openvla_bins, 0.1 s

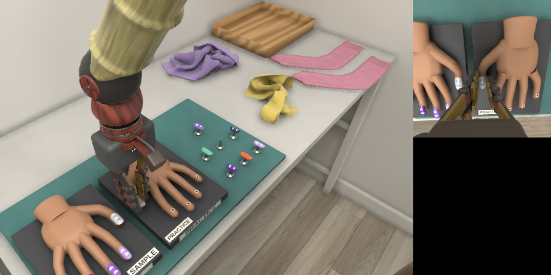R -136 114 637, -2 73 69, 67 -50 55, 16. Camera 586, 2 -73 -68

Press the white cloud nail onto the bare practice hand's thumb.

128 129 129 128 128 128 0
